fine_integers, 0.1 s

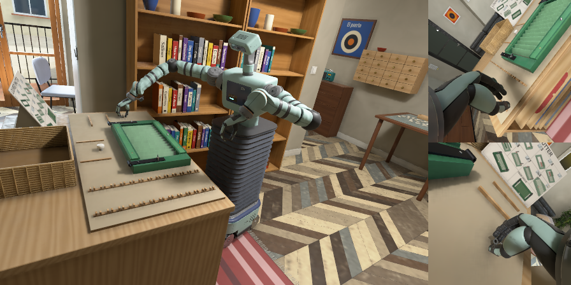R 571 -508 22, 0 1 -100, 96 -27 0, 16, tips 12 25 105, 20 54 105, 6 53 105. L 538 326 191, 0 0 -100, -91 42 0, 12, tips 12 -27 104, 20 -51 105, 6 -52 105. Base. Camera 1319 934 600, -69 -60 -40, -70 71 13
57108,-50844,2247,-25038,-18896,-34,1600,1242,2533,10461,1985,5443,10523,556,5341,10527,53829,32576,19084,-16913,26426,-13,1206,1247,-2697,10421,1973,-5144,10489,557,-5183,10514,0,0,0

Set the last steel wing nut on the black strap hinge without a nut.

57138,-50855,2206,-25037,-18895,-35,724,1242,3033,10461,1985,4943,10523,557,4841,10527,53839,32555,19086,-16912,26427,-8,1164,1264,-2729,10420,1975,-5149,10488,555,-5178,10517,5,-22,-3
